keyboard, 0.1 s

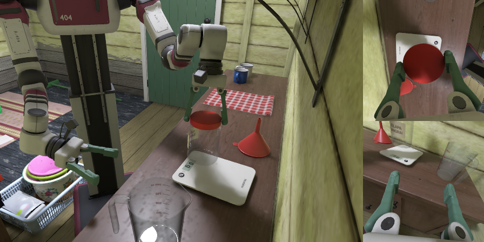R -198 432 528, 95 24 -20, -20 0 -98, 100. L 74 317 596, -4 96 -27, -99 -1 13, 88. Camera 518, 1 48 88, 100 -2 0

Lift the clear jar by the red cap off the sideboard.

L> a18 f3 s16 e5 x19
